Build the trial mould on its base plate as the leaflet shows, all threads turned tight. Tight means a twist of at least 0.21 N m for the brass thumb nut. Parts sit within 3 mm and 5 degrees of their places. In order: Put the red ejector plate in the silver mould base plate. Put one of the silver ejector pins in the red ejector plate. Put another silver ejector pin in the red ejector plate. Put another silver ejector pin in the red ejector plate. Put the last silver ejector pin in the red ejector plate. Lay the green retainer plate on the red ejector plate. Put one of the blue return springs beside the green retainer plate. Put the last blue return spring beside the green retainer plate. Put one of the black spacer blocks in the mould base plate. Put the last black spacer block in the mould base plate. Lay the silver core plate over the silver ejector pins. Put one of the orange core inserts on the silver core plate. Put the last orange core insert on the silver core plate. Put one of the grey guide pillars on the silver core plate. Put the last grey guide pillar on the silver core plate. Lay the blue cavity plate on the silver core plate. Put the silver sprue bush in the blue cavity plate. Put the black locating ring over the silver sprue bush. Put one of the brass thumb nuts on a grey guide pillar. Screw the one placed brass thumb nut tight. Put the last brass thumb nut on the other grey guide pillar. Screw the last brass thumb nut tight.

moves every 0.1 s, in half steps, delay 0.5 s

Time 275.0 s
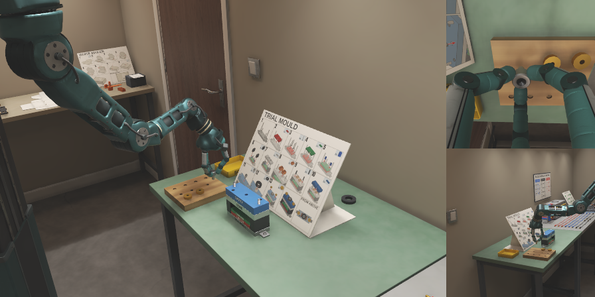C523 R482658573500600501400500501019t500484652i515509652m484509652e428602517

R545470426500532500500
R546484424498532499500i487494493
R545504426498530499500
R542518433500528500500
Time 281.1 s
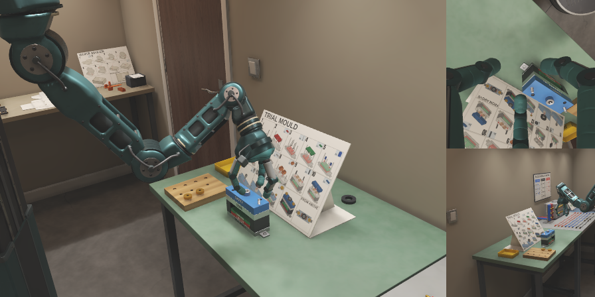C523 R513626480501600502441499581057t500463653i531518652m468518652e447605483

R512456413499518502500
R510464432499514502500
R507476455500508500500
R502488479498504499500
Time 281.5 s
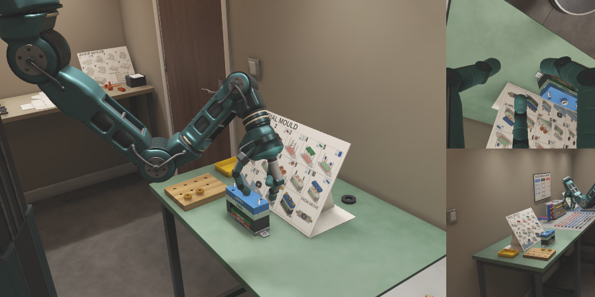C523 R516617461500600503452498588057t500463653i531518652m468518652e455600474

hold
hold
hold
hold
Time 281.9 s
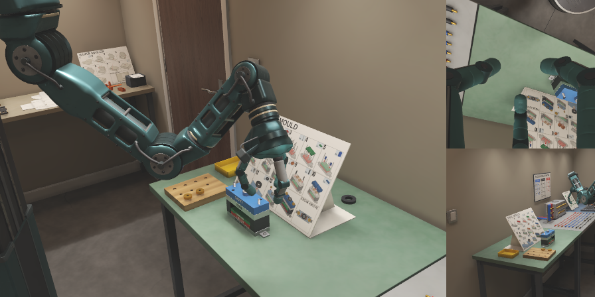C523 R517609446500600503462497592057t500463653i531518652m468518652e461595466

R501500498 B504500503
B512500510
B523500519
B533501528
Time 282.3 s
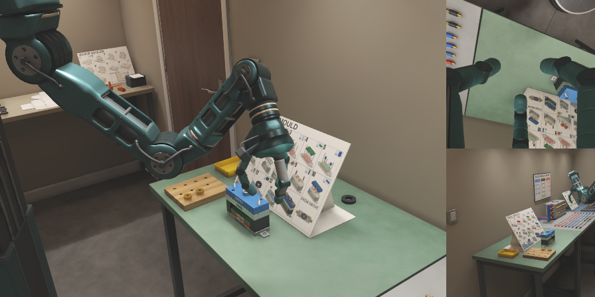C523 R517609446500600502462498592057t500463653i531518652m468518652e461594466

R510506507 B542501535
R510504507 B550502541
B556502546
B561503550
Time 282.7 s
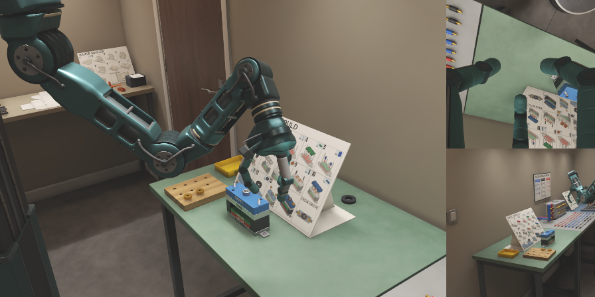C523 R522608450501600502460498591057t500463653i531518652m468518652e466594469

B565503553
B568504555
R502502504 B568504555
B567503553
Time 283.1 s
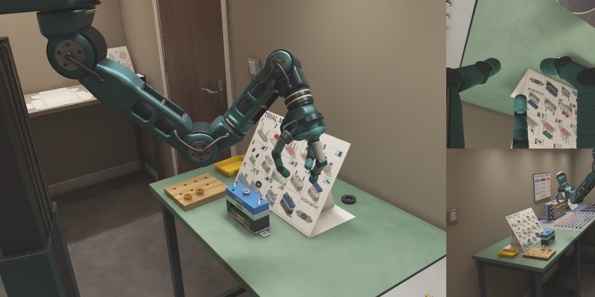C523 R545609472500600502449498586057t500463653i531518652m468518652e486594484

B564503550
B559503549
B553503545
B546502537
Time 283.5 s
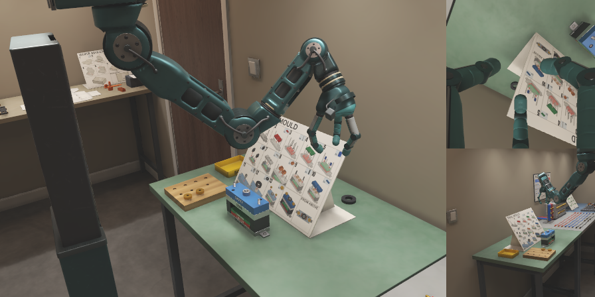C523 R573609511499600502434498575057t500463653i531518652m468518652e510594508

B538502529
R496498495 B529501522
B519501514
R497496492 B509501506
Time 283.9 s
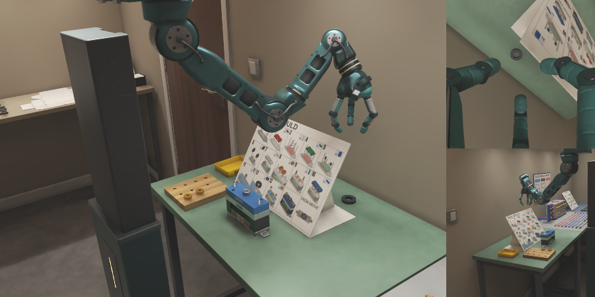C523 R589609545499600502423498564057t500463653i531518652m468518652e528594533

hold
hold
hold
hold
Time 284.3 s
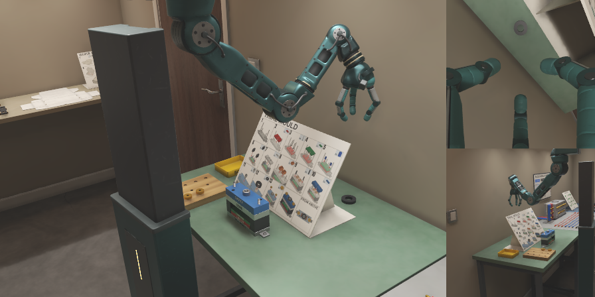C523 R596610560499600501420498560057t500463653i531518652m468518652e536594547

hold
hold
hold
hold
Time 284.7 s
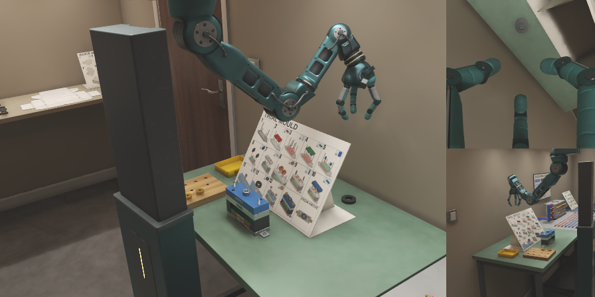C523 R595609558499600502420498560057t500463653i531518652m468518652e536594547

R511510487500496500500 B500500500
R527524479499492498500
R533542474
R531556475497502500500
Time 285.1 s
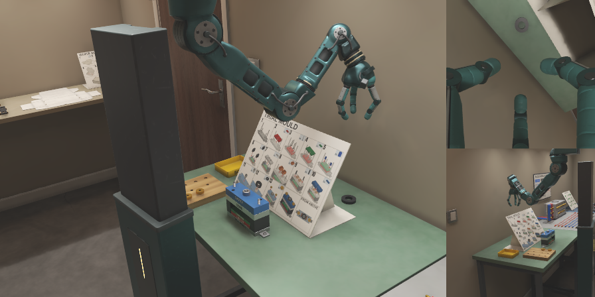C523 R595609559499600502420498560057t500463653i531518652m468518652e536594547

R517564483499514498500
R501566494499524498500
R490568500500530500500
R488568504500534500500
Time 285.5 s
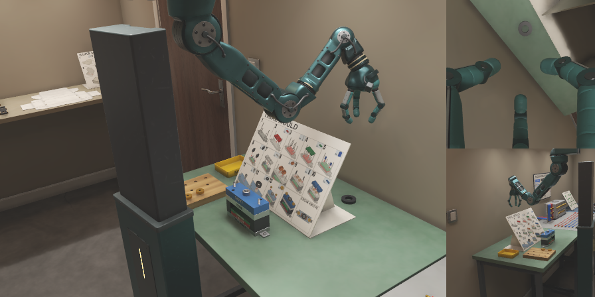C523 R600616555499600501418499557057t500463653i531518652m468518652e536595544

R489570505500536500500
R489570505500536500500
R490570503500534500500
R487570502500534500500
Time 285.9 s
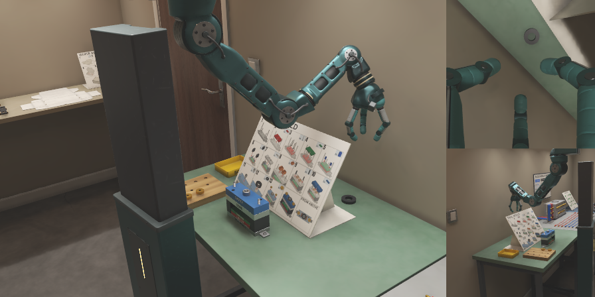C523 R601628553499600500427499569057t500463653i531518652m468518652e533599542

R488568504500534500500
R488568504501534502500
R489568505501534502500
R489570505500536500500
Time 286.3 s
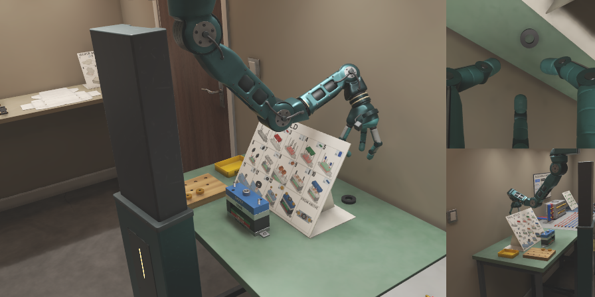C523 R598646554499600501451499587057t500463653i531518652m468518652e531601543

R491566504500534500500
R491562501500532500500
R492546503500524500500
R494528502500514500500
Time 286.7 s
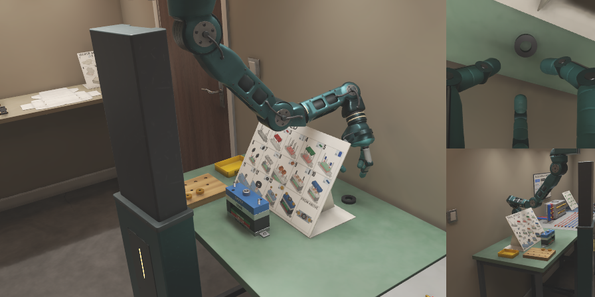C523 R595661555498600501475498597057t500463653i531518652m468518652e532600544

R498512501502506499500
R500504500
hold
hold
